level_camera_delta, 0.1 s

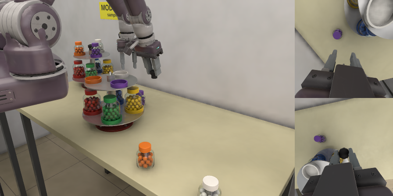R 20 272 945, 20 95 23, 75 0 -66, 31. L -93 297 1128, 0 100 0, -98 0 -21, 44. Base. Camera 493, -1 38 93, 100 2 0

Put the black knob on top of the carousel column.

R446477496500494501469 L500502500500500499500 B500500500
